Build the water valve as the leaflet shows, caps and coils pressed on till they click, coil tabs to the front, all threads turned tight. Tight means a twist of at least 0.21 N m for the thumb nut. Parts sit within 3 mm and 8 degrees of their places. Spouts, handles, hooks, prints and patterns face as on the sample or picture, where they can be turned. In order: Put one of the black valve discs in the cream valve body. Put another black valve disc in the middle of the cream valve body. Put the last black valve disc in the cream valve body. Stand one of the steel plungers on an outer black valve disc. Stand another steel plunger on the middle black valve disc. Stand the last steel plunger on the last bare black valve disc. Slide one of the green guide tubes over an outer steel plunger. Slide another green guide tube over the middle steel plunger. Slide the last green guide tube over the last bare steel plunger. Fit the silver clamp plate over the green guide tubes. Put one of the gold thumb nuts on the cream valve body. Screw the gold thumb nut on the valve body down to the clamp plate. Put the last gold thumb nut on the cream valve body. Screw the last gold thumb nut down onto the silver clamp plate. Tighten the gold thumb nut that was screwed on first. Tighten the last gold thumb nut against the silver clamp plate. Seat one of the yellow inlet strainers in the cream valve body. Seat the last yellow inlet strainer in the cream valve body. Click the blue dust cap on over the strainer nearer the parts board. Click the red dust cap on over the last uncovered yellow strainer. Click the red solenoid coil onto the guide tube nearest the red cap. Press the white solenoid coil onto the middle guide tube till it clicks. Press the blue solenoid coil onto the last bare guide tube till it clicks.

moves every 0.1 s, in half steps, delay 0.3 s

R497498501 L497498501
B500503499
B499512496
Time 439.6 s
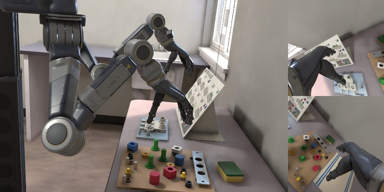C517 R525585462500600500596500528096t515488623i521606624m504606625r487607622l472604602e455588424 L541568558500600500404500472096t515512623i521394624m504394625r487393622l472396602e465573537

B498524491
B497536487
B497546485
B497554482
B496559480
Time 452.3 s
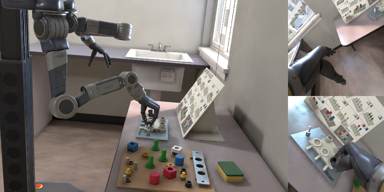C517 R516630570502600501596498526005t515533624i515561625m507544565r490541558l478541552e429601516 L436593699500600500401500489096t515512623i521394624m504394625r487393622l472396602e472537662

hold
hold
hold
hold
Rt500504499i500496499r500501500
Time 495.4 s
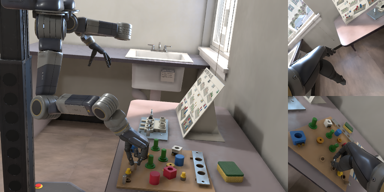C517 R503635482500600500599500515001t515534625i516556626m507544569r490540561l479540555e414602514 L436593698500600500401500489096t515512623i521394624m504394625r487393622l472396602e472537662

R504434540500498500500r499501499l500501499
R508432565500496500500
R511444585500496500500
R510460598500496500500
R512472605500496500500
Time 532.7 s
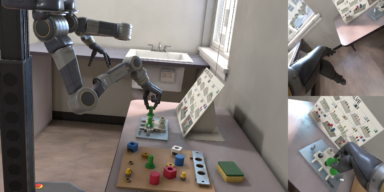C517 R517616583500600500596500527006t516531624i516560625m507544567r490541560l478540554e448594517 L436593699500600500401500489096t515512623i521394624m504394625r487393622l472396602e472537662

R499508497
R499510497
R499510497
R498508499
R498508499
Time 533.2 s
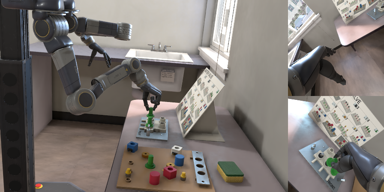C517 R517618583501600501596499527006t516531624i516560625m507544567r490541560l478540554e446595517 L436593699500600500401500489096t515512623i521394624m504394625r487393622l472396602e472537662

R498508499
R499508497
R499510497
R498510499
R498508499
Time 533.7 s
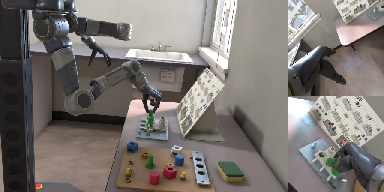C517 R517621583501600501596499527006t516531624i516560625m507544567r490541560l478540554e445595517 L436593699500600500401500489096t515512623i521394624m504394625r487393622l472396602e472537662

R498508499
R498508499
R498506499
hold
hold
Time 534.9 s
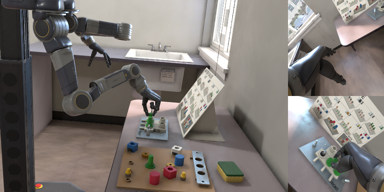C517 R517625583501600501596499527006t516531624i516560625m507544567r490542559l478540553e443596517 L436593699500600500401500489096t515512623i521394624m504394625r487393622l472396602e472537662

Ri500496499m499500501
hold
hold
hold
hold
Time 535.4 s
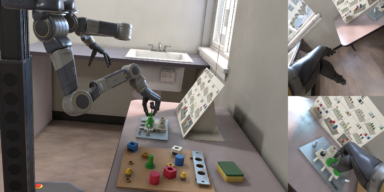C517 R517625583501600501596499527006t515531624i516560626m507544567r490541559l478540554e443596517 L436593699500600500401500489096t515512623i521394624m504394625r487393622l472396602e472537662

hold
Rt500502499i500498499
R499498497t500499500i500499500
Rt500498500i500501500
Rt500497500i500503500
R498498499t500497500i499504500
Rt500498500
R497494497t500501500i499503500m500500502r500500502l500500502
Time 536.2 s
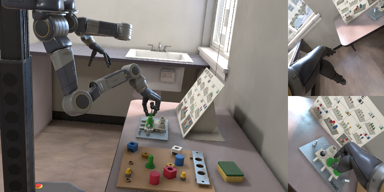C517 R517624583501600501596499527008t515529624i515561626m506544567r490541560l478540554e443596517 L436593699500600500401500489096t515512623i521394624m504394625r487393622l472396602e472537662

R498480493t500501500r500499505l500500503
R497466484t500499500i500503500m500501503l500500503
R499466452m500500502r500499503e493498478
R498472420m500500502r500500502l501500502e471504470
R497484401m500500502e452510474
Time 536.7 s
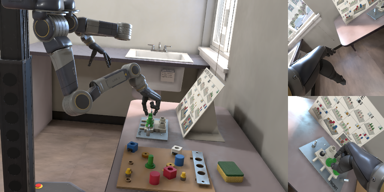C517 R517623582501600501596498527012t515528624i515565626m506544569r490541562l478540556e443596517 L436593699500600500401500489096t515512623i521394624m504394625r487393622l472396602e472537662

R498494392m500500502
R498500390l500499501
R500500391497502501500m500500501
R500500391m500499501
R498498390e473498481
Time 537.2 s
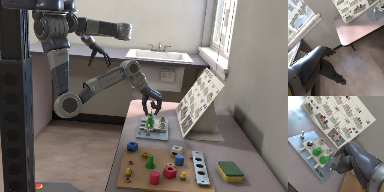C517 R517617561502600501596498527015t515526624i515568626m506544572r490540566l479540558e433598511 L436593698500600500401500489096t515512623i521394624m504394625r487393622l472396602e472537662

R498498390
R498500390m500500501
R498500390
R498498390499502502500
R498498392e500484460
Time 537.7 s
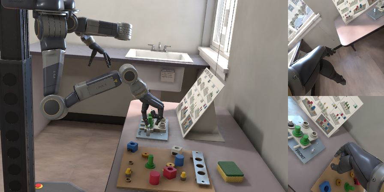C517 R517617531501600500597499526014t515526624i515568626m506543574r490540566l478539559e423599508 L436593698500600500401500489096t515512623i521394624m504394625r487393622l472396602e472537662

R499502395e498482459
R498516403e499484470
R499530418
R500536449
R499534480
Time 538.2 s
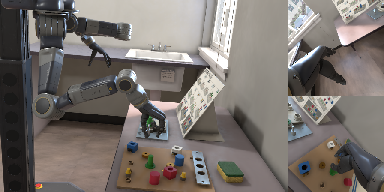C517 R517617501500600500597500525014t515526624i515568626m506543574r490540566l478539559e421596499 L436593698500600500401500489096t515512623i521394624m504394625r487393622l472396602e472537662

R497520497
R497506501
hold
hold
hold
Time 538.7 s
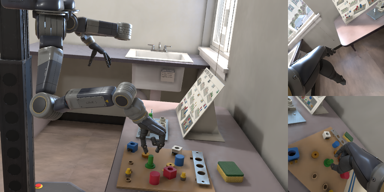C517 R516625489500600500597500525014t515526624i515568626m506543574r490540566l478539559e420595498 L436593698500600500401500489096t515512623i521394624m504394625r487393622l472396602e472537662

R498512499
R500524500
R499528502
R497526501
R498516499
R498504499
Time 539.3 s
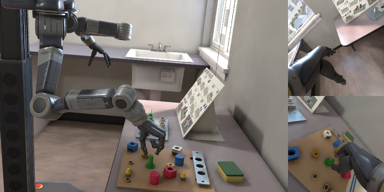C517 R517628489500600500597500525014t515526624i515568626m506543574r490540566l478539559e420596499 L436593698500600500401500489096t515512623i521394624m504394625r487393622l472396602e472537662

hold
Rt500504500i500494500
Rt500505500i500493500
Ri501493499
Rt500504500i501493499
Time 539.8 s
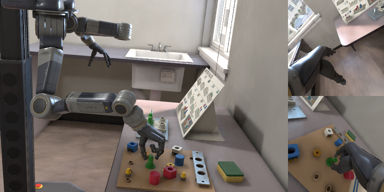C517 R517632489500600500597500525014t515527624i515568626m506543574r490540566l478539559e420596501 L436593698500600500401500489096t515512623i521394624m504394625r487393622l472396602e472537662

Rt500500499i500498500
Rt501505499i501495499m500500499r500500499
Rt501509497i501491497m500500497r500500497l501500497
Rt501509498
Rt501509498i501491497m500500497r500500497
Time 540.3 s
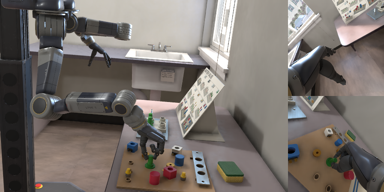C517 R517632489500600500597500525007t515530624i515561626m506543574r490540566l478539559e420596501 L436593698500600500401500489096t515512623i521394624m504394625r487393622l472396602e472537662

Rm500500497r500500497l501501498
Rm500500497l501501498
Rm500500497r500500497l500501498
hold
R498496499m500500497r500501497l500500498
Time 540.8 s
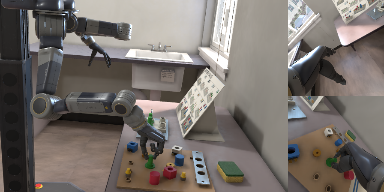C517 R517632489500600500597500525005t515531624i516559625m506544570r490540561l479540555e420596501 L436593698500600500401500489096t515512623i521394624m504394625r487393622l472396602e472537662

R497480501
R498462506m500500497r500501498l500501498
R499440521
R501424539m500500497r499501499e512488479
R499426559
R498436578
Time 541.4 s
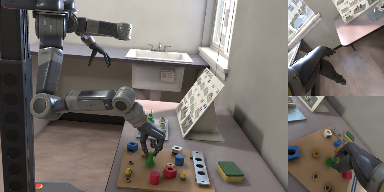C517 R516628489500600500597500525006t515531624i516559625m507544566r490541558l479540552e420596500 L436593698500600500401500489096t515512623i521394624m504394625r487393622l472396602e472537662

R500452592m500501499r500501499l500501499
R500464598
R500476603
R500482603502498501500e529498509
R499488604e531498507
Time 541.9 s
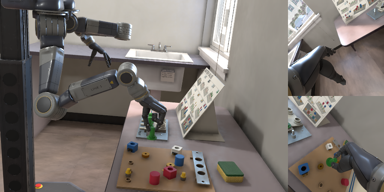C517 R517610507500600500597500525006t515531624i516559625m507544563r490542556l478542551e424595498 L436593698500600500401500489096t515512623i521394624m504394625r487393622l472396602e472537662

R500494603e534498513
R499498604e536496518
R499498604e542494520
R499500604e547492522
R500502603e551490523
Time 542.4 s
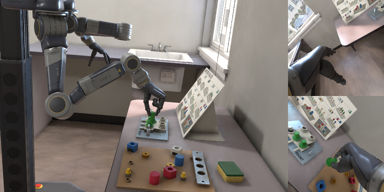C517 R518606536500600500597500526006t515531624i516559625m507545562r490543556l478542551e432595502 L436593698500600500401500489096t515512623i521394624m504394625r487393622l472396602e472537662

R498504602
R498506604
R499510604
R499514600500498500500
R500522592e542484541
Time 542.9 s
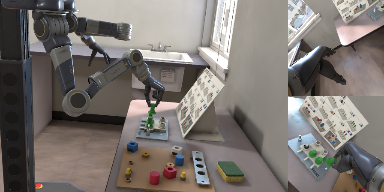C517 R518606565500600500597500526006t515531624i516559625m507545562r490543556l478542551e445592508 L436593698500600500401500489096t515512623i521394624m504394625r487393622l472396602e472537662

R500530579e531488537
R497534552e514496526
R497530525
R497516507
hold
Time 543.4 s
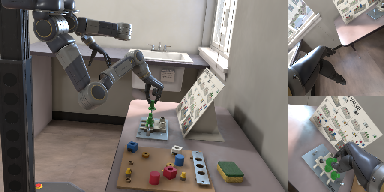C517 R519612591499600499596501527006t515531624i516559625m507545562r490543556l478542551e458588520 L436593699500600500401500489096t515512623i521394624m504394625r487393622l472396602e472537662

R499500497501500498500
hold
hold
hold
hold
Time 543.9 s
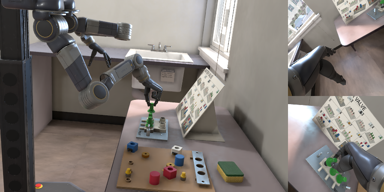C517 R518616595500600500596500527006t515531624i516559625m507545562r490543556l478542551e457589522 L436593699500600500401500489096t515512623i521394624m504394625r487393622l472396602e472537662

hold
hold
R499498497
hold
hold
R499498497
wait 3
R497502497501500498500
R495504496501500496500
R497506497
R498508499
R498510499
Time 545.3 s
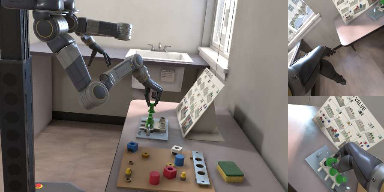C517 R519616595501600500596499527006t515531624i516559625m507545562r490543556l478542551e457589521 L436593699500600500401500489096t515512623i521394624m504394625r487393622l472396602e472537662

R498510499i501493498r500501500
R499508497
R499508497
R498510499
R496510499
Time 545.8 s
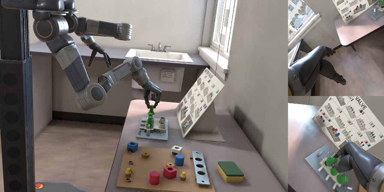C517 R518619595502600500596498527006t515531624i516559625m507545562r490543556l478542551e455591521 L436593699500600500401500489096t515512623i521394624m504394625r487393622l472396602e472537662

R496508499
R499508497
R499508497
R498508499
R498508499
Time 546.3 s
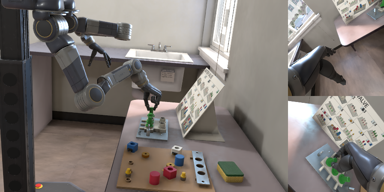C517 R518622595502600500596498527006t515531624i516560626m507545562r490543556l478542551e453591521 L436593699500600500401500489096t515512623i521394624m504394625r487393622l472396602e472537662

R499508497
R499504497
hold
hold
hold
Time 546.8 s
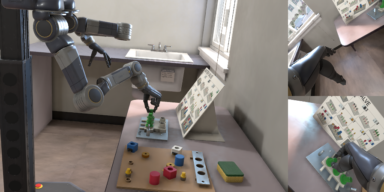C517 R518624594502600500596498527006t515531624i516560626m507545562r490543556l478542551e452592521 L436593699500600500401500489096t515512623i521394624m504394625r487393622l472396602e472537662

hold
hold
R500498500
R500500500
hold
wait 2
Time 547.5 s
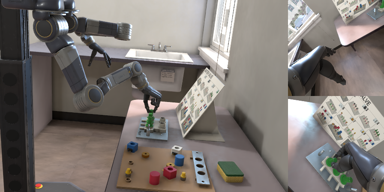C517 R518624595502600500596498527006t515531624i516560626m507545562r490543556l478542551e452592521 L436593699500600500401500489096t515512623i521394624m504394625r487393622l472396602e472537662

Rt501505499i501496499
Rt500499500i500499500
Rt500498500i500501500
Rt500497500i500503500
Rt500497500i499503500
Rt500498500
R498494499t500501500i499503500m500500502r500500503l500499501
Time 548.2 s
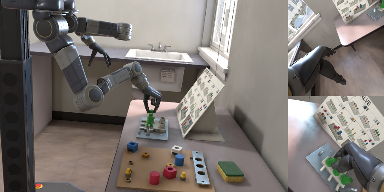C517 R518625595502600500596498527009t515529624i516561626m507545562r490543556l478542551e452592521 L436593699500600500401500489096t515512623i521394624m504394625r487393622l472396602e472537662

R498482499t500501500m500499507r500498506l501497503
R499470497m500499505r500499504l501498506
R499466497m500499507r500498505l500499504
R498468499m499501504r500499504l500500502
R496480499m499501504r500498503l500500502
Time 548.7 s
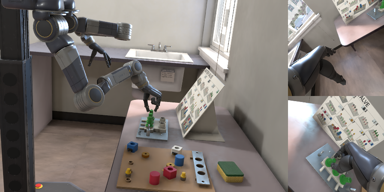C517 R518622595502600501596498527012t515528624i515566626m507544567r490542560l478540553e453592521 L436593699500600500401500489096t515512623i521394624m504394625r487393622l472396602e472537662

Rm500500502r500500502
Rm500500502r500500502
Rl500500502
Rm500500502
Rt500496501i500505501m500500505
Rt499484502i500519502m499502521l501500500
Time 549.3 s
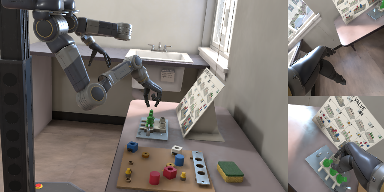C517 R518617595502600500596498527012t515528624i515566626m506544573r490540566l478540558e455590521 L436593699500600500401500489096t515512623i521394624m504394625r487393622l472396602e472537662

Rt500470501i505531500m498523542
Rt500466498i506530497m499553544
Rt501475496i506521496m499553527l500499501
Ri505510498m502539508
Rm502517500
hold
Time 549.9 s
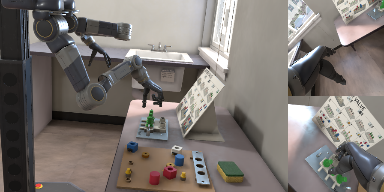C517 R518617595502600500596498527066t515500626i519596627m504566618r490540566l479540559e455590521 L436593699500600500401500489096t515512623i521394624m504394625r487393622l472396602e472537662

hold
Rm500501500
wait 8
R506498485500504500500t500511502i500495501m500495500
R512498468500508500500t500518502i500488501m500488500e499498487
R521500444500510500500m500488500e492500476
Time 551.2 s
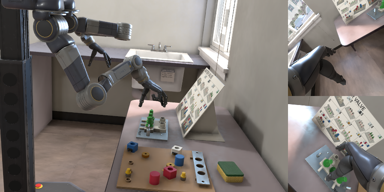C517 R518617595502600500596498527096t515487623i523604625m506606625r490540566l478539560e455590521 L436593699500600500401500489096t515512623i521394624m504394625r487393622l472396602e472537662

R531500424500510500500t500511500i500494499m500488500
R535498411500508500500t499510500i500493499m500488500
R538498405500508500500t499506500i500491500m500488500
R538500403500508500500t500505500i500491500m500495500
R538500403500506500500i500497500m500496500e490494464
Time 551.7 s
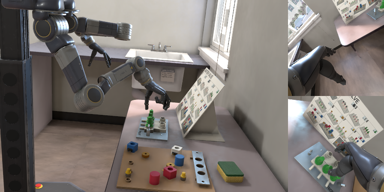C517 R523617583502600500598498520072t516505625i523592626m506593625r490540566l478539560e453591517 L436593699500600500401500489096t515512623i521394624m504394625r487393622l472396602e472537662

R540498404500504500500t500499500i500501500m500499500
R540498404500504500500t500507499i500498499m500495499r500500499l500501499
R538500403500506500500t500501500m500499500r500499500
R538498403500508500500t501509499i500496499m500495499r500500499
R538498405500508500500t500497500i501500500m500501500r500500501l501500501e509480471
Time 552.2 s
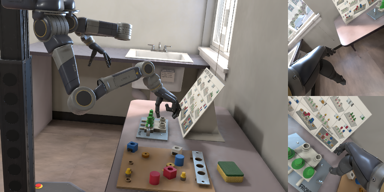C517 R534617557501600500599499514055t515512625i523583626m506582625r490540566l478539560e448591507 L436593698500600500401500489096t515512623i521394624m504394625r487393622l472396602e472537662

R538500405500508500500
R539502406500506500500m500503501
R539504406500506500500
R538508405498508499500r500500499
R537512407498508499500
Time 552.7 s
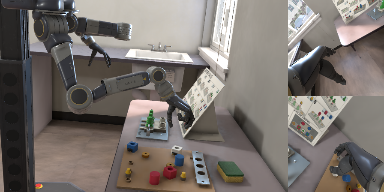C517 R545617530501600500600499507050t515515624i524580625m506579625r490540566l479539560e449587500 L436593698500600500401500489096t515512623i521394624m504394625r487393622l472396602e472537662

R536520409500510500500e523470483
R535528411500510500500e526470486
R531540422500510500500e525476496
R524550441500510500500
R515546465
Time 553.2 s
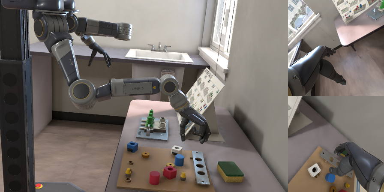C517 R556621504500600500600500500053t515513624i524581625m506581626r490540566l479539560e453580495 L436593698500600500401500489096t515512623i521394624m504394625r487393622l472396602e472537662

R505534487499502497500
R499518497
R496506500
hold
hold
